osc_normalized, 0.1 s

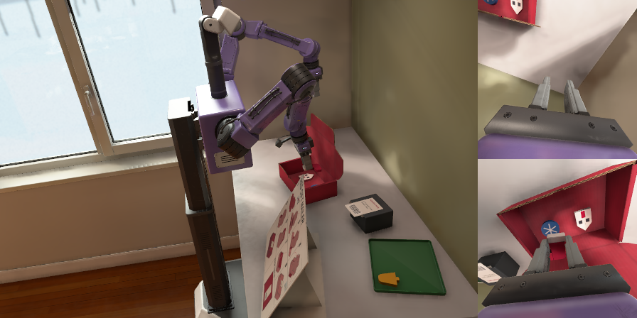R 365 -45 926, 18 -1 -98, -2 100 -1, 32. L 490 251 1118, 7 2 -100, -19 98 1, 30. Base. Camera 10 -1496 1825, 5 87 -49, 98 -13 -13

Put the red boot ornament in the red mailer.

[-0.008, 0.074, -0.095, 0.002, -0.018, 0.034, 0.52, 0.000, 0.000, 0.000, 0.000, 0.000, 0.000, 0.36, 0.000, 0.000, 0.000]
